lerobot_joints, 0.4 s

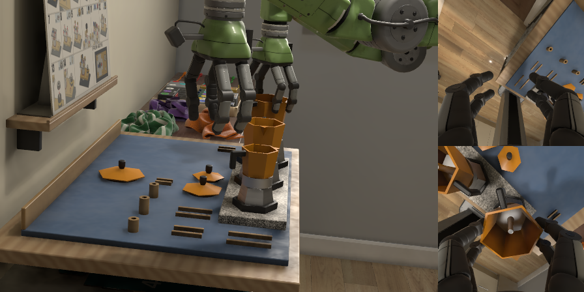R joints -10 -39 68 89 107 163 163, 373 -148 1005, 0 -1 -100, 69 -73 0, 79, tips 19 -46 146, 18 49 147, -18 44 147, -18 -49 147. L joints 30 -19 94 39 115 154 -150, 438 400 1085, 0 0 -100, 57 -82 0, 61, tips 18 38 146, 18 -38 147, -18 -38 147, -18 38 147. Torso joints 821. Base. Camera 343 1446 1329, 8 -96 -26, -99 -10 8
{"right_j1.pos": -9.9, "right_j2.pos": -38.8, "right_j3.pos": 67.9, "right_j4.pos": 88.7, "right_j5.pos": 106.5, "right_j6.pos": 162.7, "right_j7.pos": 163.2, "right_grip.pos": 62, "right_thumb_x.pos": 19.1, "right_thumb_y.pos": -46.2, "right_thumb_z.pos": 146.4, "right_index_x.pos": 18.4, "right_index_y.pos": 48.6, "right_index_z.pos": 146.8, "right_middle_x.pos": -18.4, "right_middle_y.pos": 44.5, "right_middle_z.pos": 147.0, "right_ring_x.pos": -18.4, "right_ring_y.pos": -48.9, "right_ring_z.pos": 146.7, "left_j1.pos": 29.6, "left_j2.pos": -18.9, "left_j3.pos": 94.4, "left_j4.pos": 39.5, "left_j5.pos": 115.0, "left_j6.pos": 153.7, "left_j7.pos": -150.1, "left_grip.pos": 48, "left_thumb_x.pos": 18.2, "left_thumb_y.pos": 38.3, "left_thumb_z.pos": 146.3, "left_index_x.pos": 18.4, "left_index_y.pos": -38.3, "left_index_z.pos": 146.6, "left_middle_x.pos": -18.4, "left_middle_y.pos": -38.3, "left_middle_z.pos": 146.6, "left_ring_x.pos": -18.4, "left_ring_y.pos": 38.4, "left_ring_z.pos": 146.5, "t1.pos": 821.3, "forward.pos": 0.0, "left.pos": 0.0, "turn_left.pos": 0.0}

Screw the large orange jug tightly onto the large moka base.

{"right_j1.pos": -9.7, "right_j2.pos": -39.8, "right_j3.pos": 70.3, "right_j4.pos": 87.5, "right_j5.pos": 105.8, "right_j6.pos": 163.7, "right_j7.pos": 162.1, "right_grip.pos": 67, "right_thumb_x.pos": 19.1, "right_thumb_y.pos": -49.2, "right_thumb_z.pos": 146.4, "right_index_x.pos": 18.4, "right_index_y.pos": 50.8, "right_index_z.pos": 147.0, "right_middle_x.pos": -18.4, "right_middle_y.pos": 46.6, "right_middle_z.pos": 147.2, "right_ring_x.pos": -18.4, "right_ring_y.pos": -52.5, "right_ring_z.pos": 146.8, "left_j1.pos": 29.6, "left_j2.pos": -18.9, "left_j3.pos": 94.4, "left_j4.pos": 39.5, "left_j5.pos": 115.1, "left_j6.pos": 153.7, "left_j7.pos": -150.1, "left_grip.pos": 48, "left_thumb_x.pos": 18.1, "left_thumb_y.pos": 38.1, "left_thumb_z.pos": 146.2, "left_index_x.pos": 18.4, "left_index_y.pos": -38.9, "left_index_z.pos": 146.6, "left_middle_x.pos": -18.4, "left_middle_y.pos": -38.7, "left_middle_z.pos": 146.3, "left_ring_x.pos": -18.4, "left_ring_y.pos": 38.1, "left_ring_z.pos": 146.5, "t1.pos": 821.5, "forward.pos": 0.0, "left.pos": -0.1, "turn_left.pos": 0.0}
